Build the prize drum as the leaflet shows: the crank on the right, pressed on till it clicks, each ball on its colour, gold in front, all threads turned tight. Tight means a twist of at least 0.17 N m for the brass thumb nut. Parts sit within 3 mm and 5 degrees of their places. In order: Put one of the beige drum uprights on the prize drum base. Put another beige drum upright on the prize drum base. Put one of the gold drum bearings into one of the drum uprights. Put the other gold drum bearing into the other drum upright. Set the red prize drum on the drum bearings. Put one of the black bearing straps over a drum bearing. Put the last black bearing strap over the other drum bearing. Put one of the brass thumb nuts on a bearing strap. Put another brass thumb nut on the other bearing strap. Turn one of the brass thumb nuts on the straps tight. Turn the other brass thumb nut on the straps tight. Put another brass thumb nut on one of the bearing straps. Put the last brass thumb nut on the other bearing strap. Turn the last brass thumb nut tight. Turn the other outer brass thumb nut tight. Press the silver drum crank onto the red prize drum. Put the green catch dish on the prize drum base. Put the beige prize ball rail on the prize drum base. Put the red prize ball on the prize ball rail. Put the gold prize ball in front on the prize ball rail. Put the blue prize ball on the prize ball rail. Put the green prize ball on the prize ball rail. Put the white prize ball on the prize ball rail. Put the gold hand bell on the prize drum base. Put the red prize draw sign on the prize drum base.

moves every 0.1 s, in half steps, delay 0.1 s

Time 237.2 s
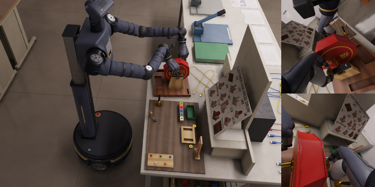C546 R563834630500600500578500438010t515529624i515561625m506545563r490542556l478541551e510780572 L578834667500600500486500599009t516471624i515438626m507455563r490458556l478459551e503796708

L500498500
hold
Rt501509498i501491498 Lt500491497i502509497r500499500
Rt500503499i500497499 Lt500497499i500503499
R497500499500490500500t500499500i500501500 L500498500500490500500t500501500i500499500r500501500
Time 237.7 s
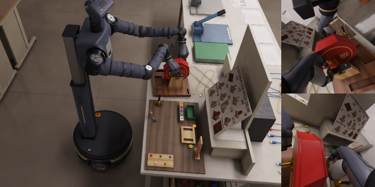C546 R563834630500600500578500437010t515529624i515562625m506545563r490542556l478542551e510780572 L578834667499600500486500599010t515471624i515438626m507455563r490458556l478459551e503796708

R498500501500452500500t500497500i500502500 L500500500502452499500t500502500i500498500r500501500
R500500500501412502500t500496500i500503500e510490413 L500500500502412499500t500503500i500497500
R499500498501394502500t500496500i500503500 L497500499500396500500t500504500i500495500m500500501l500500501e440552522
R497502499501392502500t500497500i500503500 L499500498499394498500t500504500i500495500m500501505r500502503l501502502e450556497
